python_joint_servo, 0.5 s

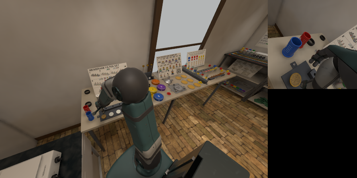R joints -6 11 131 1 0, 518 59 92, 0 0 -100, 100 10 0, 51, tips 15 14 124, 24 80 125, 7 80 125. Torso joints 549. Base. Head -38 41. Camera 6 121 709, 60 -47 -65, -62 -79 0
arm.servo_j([-0.096, 0.196, 2.290, 0.011, -0.002])
arm.gripper.move(0.051)
arm.move_thumb(0.015, 0.014, 0.124)
arm.move_index(0.024, 0.080, 0.125)
arm.move_middle(0.007, 0.080, 0.125)
torso.move(0.549)
base.move(0.000, 0.000, 0.000)
head.move(-0.664, 0.711)

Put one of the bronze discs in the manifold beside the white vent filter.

arm.servo_j([-0.106, 0.277, 2.339, -0.115, 0.002])
arm.move_thumb(0.015, 0.013, 0.124)
